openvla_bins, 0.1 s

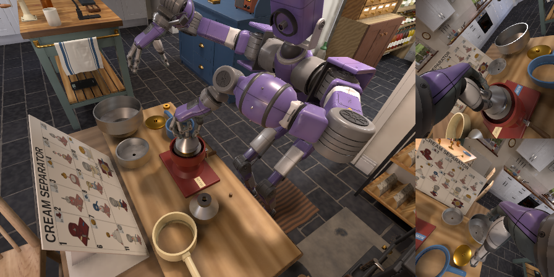R -200 -252 790, -5 73 68, -88 29 -37, 96, tips 15 -12 123, 21 106 124, 4 106 125, -13 107 122. L -65 -15 713, -8 76 65, 100 3 9, 27, tips 14 -26 125, 24 -67 125, 7 -68 125, -11 -43 56. Base. Camera 667, 4 -73 -69

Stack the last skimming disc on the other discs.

128 128 128 128 128 128 255 128 128 128 128 128 128 128 128 128 128 128 128 128 128 128 128 128 128 93 128 129 128 128 128 128 128 128 128 128 129 130 128 128 128
